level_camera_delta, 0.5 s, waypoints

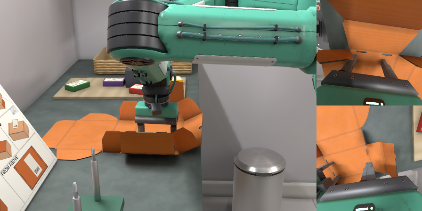R -21 403 1190, -5 100 0, 20 1 98, 0. L -16 503 990, 0 100 -1, -98 0 18, 75. Base. Camera 518, -1 36 93, 100 3 0

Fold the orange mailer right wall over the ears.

R375532524503500513501 L501511499499502500501 B500500500
